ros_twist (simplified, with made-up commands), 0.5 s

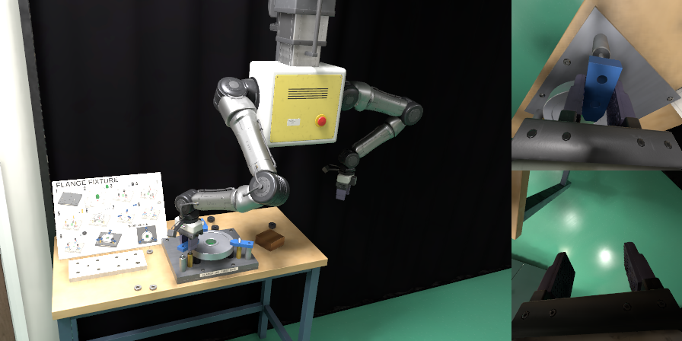R 92 -352 176, 0 0 -100, 64 -76 0, 66. L -26 395 116, -1 -1 -100, 87 49 -1, 30. Base. Camera -1324 753 945, 84 -39 -37, -40 -91 7

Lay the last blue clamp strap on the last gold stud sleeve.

right_twist: {linear: {x: 0.000, y: -0.001, z: -0.001}, angular: {x: 0.00, y: 0.00, z: 0.00}}
right_gripper: {position: 0.066}
left_twist: {linear: {x: 0.002, y: 0.000, z: 0.044}, angular: {x: -0.01, y: -0.01, z: -0.01}}
left_gripper: {position: 0.000}
cmd_vel: {linear: {x: 0.000, y: 0.000}, angular: {z: 0.000}}
